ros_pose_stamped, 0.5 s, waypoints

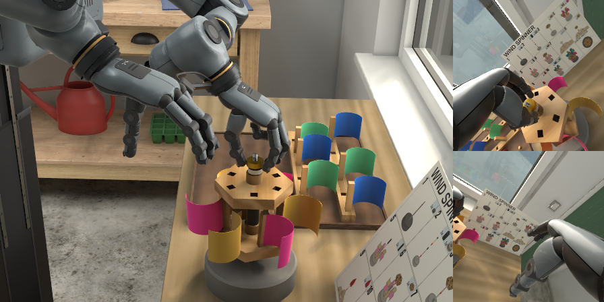R 466 -296 379, 22 1 -98, 97 6 22, 96, tips 17 -13 122, 29 106 123, 6 107 125, -18 107 121. L 514 -59 250, 2 0 -100, -99 -13 -2, 28, tips 17 -23 123, 25 -68 125, 6 -69 124, -13 -40 67. Base. Camera 828 -1047 812, -31 83 -47, 93 36 2
right_pose: {position: {x: 0.4661, y: -0.2956, z: 0.3791}, orientation: {x: 0.681, y: 0.724, z: 0.080, w: 0.076}}
right_gripper: {position: 0.0960}
right_thumb: {thumb_x: 0.0169, thumb_y: -0.0127, thumb_z: 0.1219}
right_index: {index_x: 0.0291, index_y: 0.1060, index_z: 0.1235}
right_middle: {middle_x: 0.0056, middle_y: 0.1070, middle_z: 0.1246}
right_ring: {ring_x: -0.0180, ring_y: 0.1068, ring_z: 0.1211}
left_pose: {position: {x: 0.5136, y: -0.0585, z: 0.2496}, orientation: {x: -0.753, y: 0.658, z: -0.006, w: 0.008}}
left_gripper: {position: 0.0285}
left_thumb: {thumb_x: 0.0173, thumb_y: -0.0233, thumb_z: 0.1232}
left_index: {index_x: 0.0254, index_y: -0.0680, index_z: 0.1246}
left_middle: {middle_x: 0.0056, middle_y: -0.0686, middle_z: 0.1242}
left_ring: {ring_x: -0.0131, ring_y: -0.0402, ring_z: 0.0665}
base: {forward: 0.0000, left: 0.0000, turn_left: 0.000}

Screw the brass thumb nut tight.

right_pose: {position: {x: 0.4656, y: -0.2945, z: 0.3786}, orientation: {x: 0.681, y: 0.724, z: 0.079, w: 0.076}}
left_pose: {position: {x: 0.5137, y: -0.0574, z: 0.2497}, orientation: {x: -0.754, y: 0.657, z: -0.005, w: 0.011}}
left_gripper: {position: 0.0249}
left_thumb: {thumb_x: 0.0172, thumb_y: -0.0218, thumb_z: 0.1233}
left_index: {index_x: 0.0257, index_y: -0.0653, index_z: 0.1246}
left_middle: {middle_x: 0.0056, middle_y: -0.0609, middle_z: 0.1243}
left_ring: {ring_x: -0.0133, ring_y: -0.0400, ring_z: 0.0662}
